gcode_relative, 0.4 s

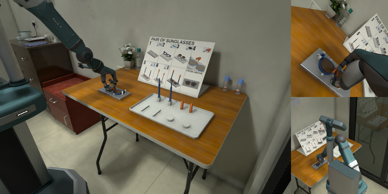R 141 530 44, 10 3 -99, 5 100 3, 15, tips 16 25 124, 15 66 124, 6 43 74. Base. Camera 827 -2 433, -56 68 -48, 78 63 -2

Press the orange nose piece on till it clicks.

G91 G1 X-0.8 Y1.2 Z5.3 A0.5 B-0.1 C-0.1 S16.9
M100 (index) 0.2 2.2 1.0
